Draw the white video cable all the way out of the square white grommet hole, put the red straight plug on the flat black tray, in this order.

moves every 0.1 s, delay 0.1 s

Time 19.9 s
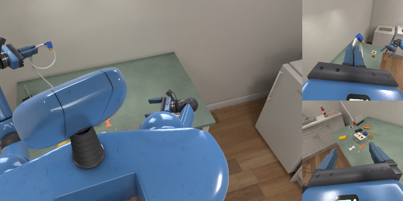C547 R493786497407531520521500598094e518776412 L375688501565521573568526431006e362736411

B515557468
B514555470
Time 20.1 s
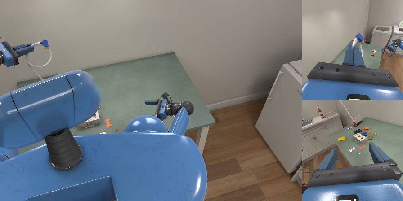C547 R487786494408531525527500596094e509776408 L368688505570521569564526427006e352736415

B513553471
B513551472
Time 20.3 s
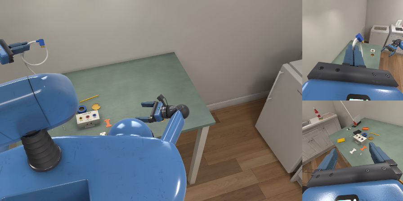C547 R483786492409531528530500595094e500776405 L365688507572521566561526425006e343736419

B513548473
B512545475
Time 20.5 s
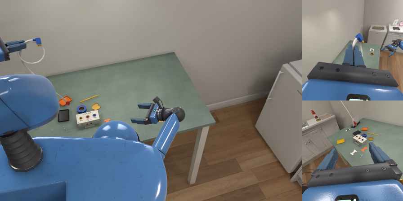C547 R477786490411531533535500594094e491776402 L360688511575521562557526422006e336736423

B510542477
B509539478
